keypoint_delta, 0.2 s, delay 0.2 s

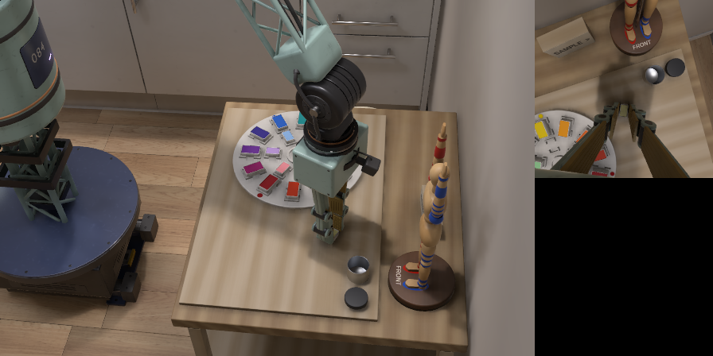R 50 1090 835, 0 100 0, -56 0 -83, 25. Camera 1129, -5 75 66, 100 6 0

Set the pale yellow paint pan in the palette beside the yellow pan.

R500490500494500491506500509
